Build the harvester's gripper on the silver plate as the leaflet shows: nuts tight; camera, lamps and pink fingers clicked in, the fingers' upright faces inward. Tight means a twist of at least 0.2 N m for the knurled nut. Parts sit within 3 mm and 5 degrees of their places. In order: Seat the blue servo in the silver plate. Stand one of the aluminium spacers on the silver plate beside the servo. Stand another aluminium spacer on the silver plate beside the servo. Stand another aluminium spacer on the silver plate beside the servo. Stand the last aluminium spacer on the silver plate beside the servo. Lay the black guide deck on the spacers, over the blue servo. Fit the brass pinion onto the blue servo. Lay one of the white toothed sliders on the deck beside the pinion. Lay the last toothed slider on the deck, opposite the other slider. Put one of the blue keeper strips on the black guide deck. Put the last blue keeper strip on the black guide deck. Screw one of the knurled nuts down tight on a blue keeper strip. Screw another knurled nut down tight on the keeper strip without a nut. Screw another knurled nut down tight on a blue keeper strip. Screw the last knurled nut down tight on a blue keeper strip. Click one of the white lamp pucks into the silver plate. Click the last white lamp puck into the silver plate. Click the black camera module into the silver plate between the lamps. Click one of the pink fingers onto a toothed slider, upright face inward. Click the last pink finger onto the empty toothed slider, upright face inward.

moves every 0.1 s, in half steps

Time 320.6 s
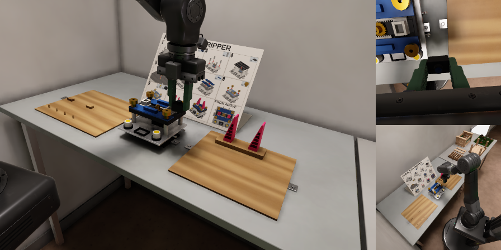C529 R499567396501600500586499449033e441446362

R397494538
R399512536
R413538530
R432560523
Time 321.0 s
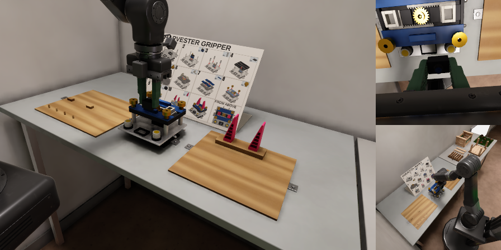C529 R479572403501600500586499450033e430443364

R458574514
R479576506
R491564502502502501500
R496546499
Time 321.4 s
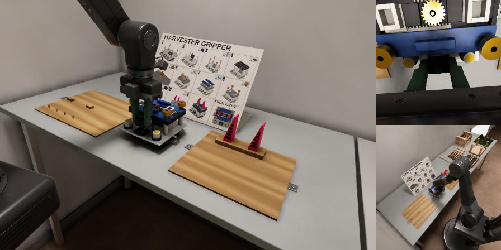C529 R475587404500600500586500449033e434449374

R499524498
hold
hold
R498498499
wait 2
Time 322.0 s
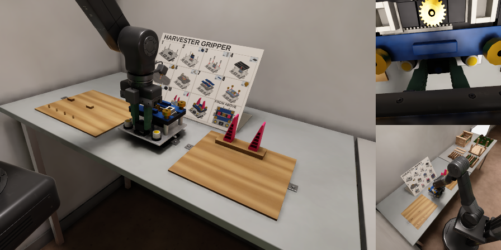C529 R475589404500600501586500449033e436451377

hold
R500502500
R500504500
R499508498
R499510498
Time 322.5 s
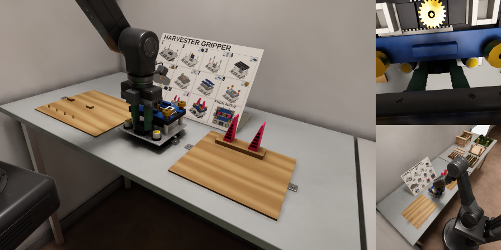C529 R475590404500600501586500449033e437451377

R498510499
R498512499498500499500
R498516499
R498518499
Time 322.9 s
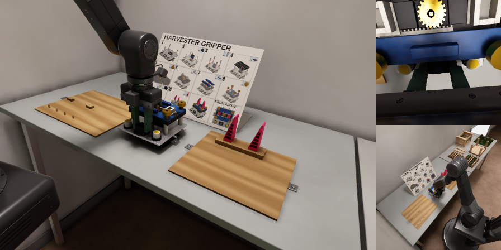C529 R475591404501600500586499449033e437452379

hold
hold
R498504499
R498500499
R498496499
